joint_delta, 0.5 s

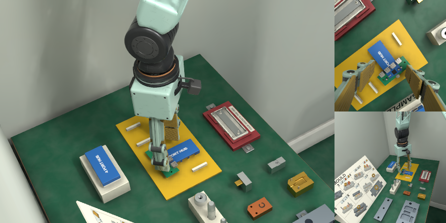R joints 45 45 113 0 22 -1, 531 -505 55, 0 0 -100, 70 72 0, 81. Torso joints 155. Camera 836 198 996, -28 -62 -73, -87 49 -8

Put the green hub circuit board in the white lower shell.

R506498508496495281500
